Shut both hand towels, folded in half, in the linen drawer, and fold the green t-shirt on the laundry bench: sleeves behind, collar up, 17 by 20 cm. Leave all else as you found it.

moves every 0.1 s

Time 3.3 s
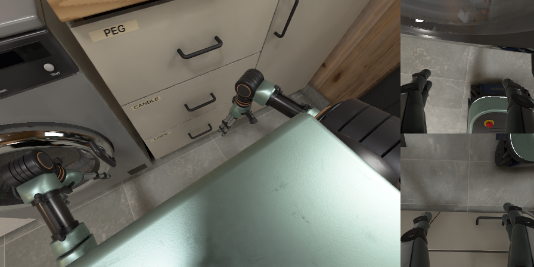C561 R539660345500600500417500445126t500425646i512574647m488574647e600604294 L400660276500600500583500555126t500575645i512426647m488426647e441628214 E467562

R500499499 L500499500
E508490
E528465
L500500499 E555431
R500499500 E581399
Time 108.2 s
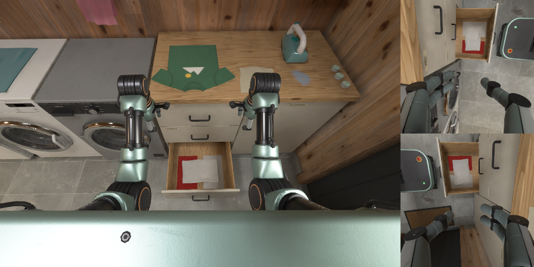C560 R547652349496599513498486599048t500467645i512532647m488532647e549622267 L454652347503599514503514401048t500533645i512468646m488468646e454623264 E500560

hold
E500497
E500484
E500466
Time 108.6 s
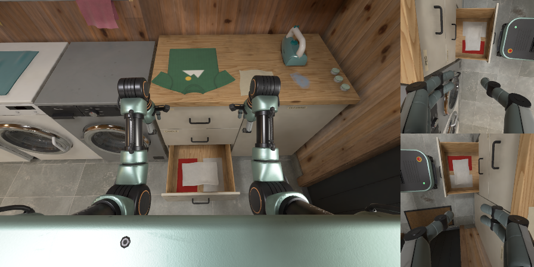C558 R547652349496599514498486599048t500467645i512532647m488532647e549623266 L454652346503599514503514401048t500533645i512468646m488468646e454623264 E500558

E500456
E500464
hold
hold
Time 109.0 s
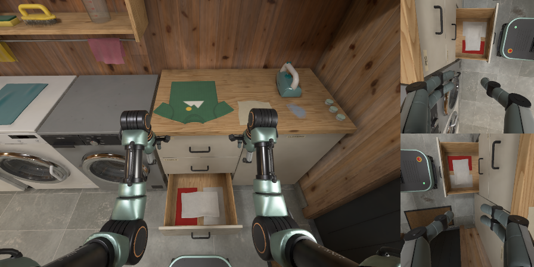C550 R547655347496599513498486599048t500467645i512532647m488532647e549626264 L454655344503599514503514401048t500533645i512468646m488468646e454626262 E500550

hold
hold
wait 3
B500503500
B500509500
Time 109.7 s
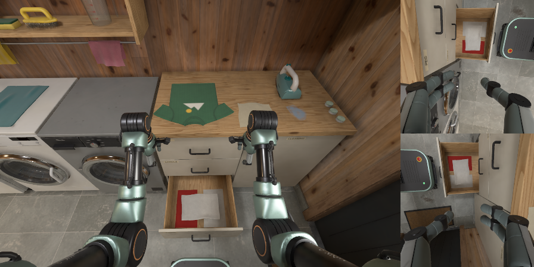C550 R546656347496599514498486599048t500467645i512532647m488532647e549626264 L454655344503599514503514401048t500533645i512468646m488468646e454627262 E500550

B500516500
B501523500
B501530501
B501537501
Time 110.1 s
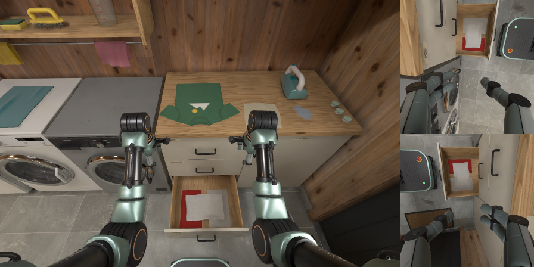C550 R546656347496599514498486599048t500467645i512532647m488532647e548626265 L453655344503599514503514401048t500533645i512468646m488468646e453627262 E500550

B501542501
B502548501
B502553501
B502558501
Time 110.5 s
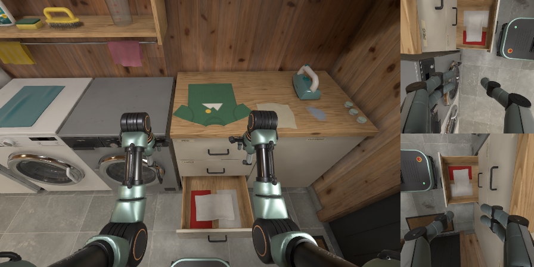C550 R546655347496599514498486599048t500467645i512532647m488532647e551626264 L454655344503599514503514401048t500533645i512468646m488468646e456627262 E500550

B502563501
B502568501
B502570501
B502573502
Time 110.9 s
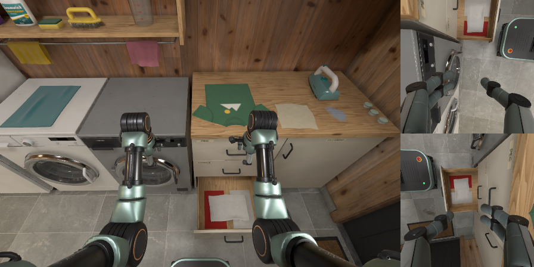C550 R547655347496599514498486599048t500467645i512532647m488532647e552626264 L454655344503599514503514401048t500533645i512468646m488468646e457627262 E500550

B502573502
B502576502
B502575501
B502577501
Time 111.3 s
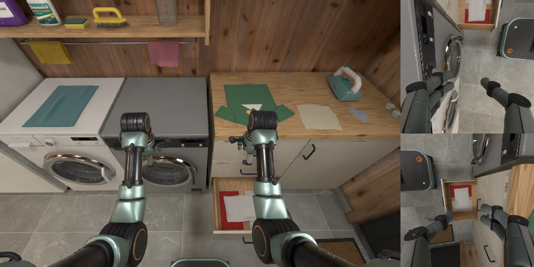C550 R546656347496599513498486599048t500467645i512532647m488532647e552626264 L454655344503599514503514401048t500533645i512468646m488468646e458627262 E500550

B502576501
B502574502
B502572502
B502569501
